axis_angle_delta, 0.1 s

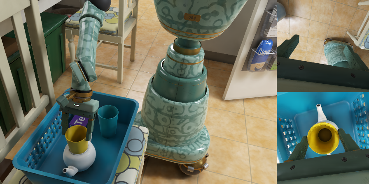R 575 -280 666, 38 -1 -92, 1 -100 1, 73. L 503 362 926, 0 0 -100, 0 -100 0, 110. Camera 1069 19 1288, -77 -16 -62, -26 96 7

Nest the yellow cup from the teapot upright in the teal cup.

right position: 0.1 0.0 3.2; rotation: 0.88 -0.47 -0.04 0.5; gripper: 6.4
left position: 0.0 0.0 0.0
